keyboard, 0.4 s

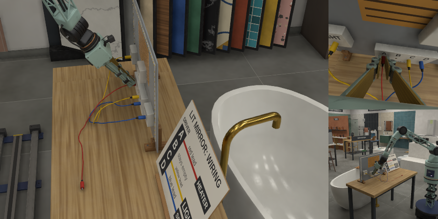R -144 1053 1590, 59 80 12, 19 1 -98, 12. Camera 1951, 0 61 80, 100 -1 0

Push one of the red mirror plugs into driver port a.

> d1 z25
